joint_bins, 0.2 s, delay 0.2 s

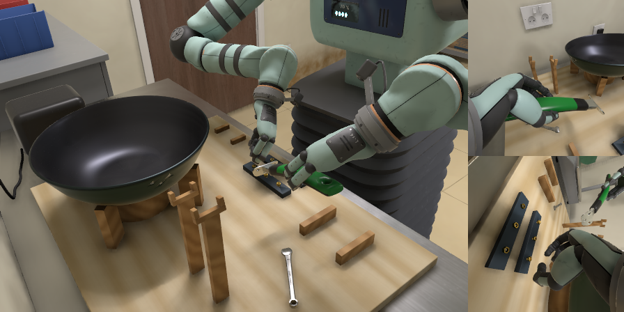R joints 49 39 -77 133 39 -105 68, 353 -55 909, 40 -30 -87, 59 81 0, 8, tips 15 25 90, 15 54 92, 5 36 62. L joints 31 62 -25 123 82 -66 77, 451 165 1031, -7 -57 -82, -99 11 1, 18, tips 11 -23 104, 20 -57 105, 3 -52 105. Torso joints 302. Base. Camera 831 484 1397, -52 -65 -56, -75 66 -7

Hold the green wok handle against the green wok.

128 128 128 128 128 128 128 26 128 128 128 128 128 128 128 128 128 159 113 115 98 133 115 124 10 128 128 128 128 128 128 128 128 128 128 128 128 128
